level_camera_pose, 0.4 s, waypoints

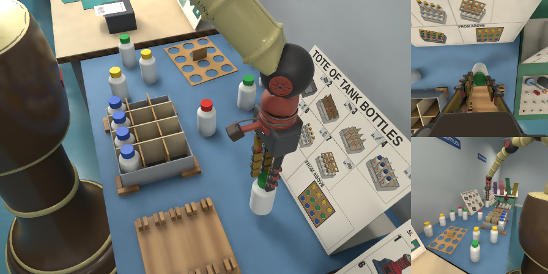R 127 612 432, 1 100 0, 33 -1 -94, 32. Base. Camera 777, 0 75 66, 100 0 0
R532653358501600500533499406032 B500500500

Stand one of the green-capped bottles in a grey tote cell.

R499640374500600500533500406024
